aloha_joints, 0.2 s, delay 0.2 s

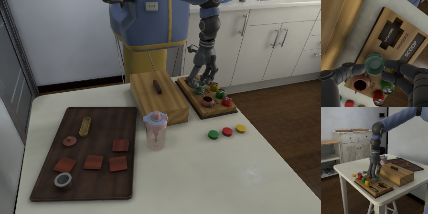R joints 116 19 -112 117 -67 16 72, 635 19 76, 0 1 -100, -41 91 1, 37, tips 0 -31 159, 15 30 160, -15 27 160. Torso joints 503. Camera 1389 -462 636, -73 29 -62, 34 94 3
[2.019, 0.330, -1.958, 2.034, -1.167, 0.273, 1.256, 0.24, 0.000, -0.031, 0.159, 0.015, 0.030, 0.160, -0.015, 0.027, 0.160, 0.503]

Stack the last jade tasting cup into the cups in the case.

[2.010, 0.330, -1.962, 2.034, -1.163, 0.261, 1.256, 0.15, 0.000, -0.026, 0.157, 0.015, 0.024, 0.158, -0.015, 0.025, 0.159, 0.503]
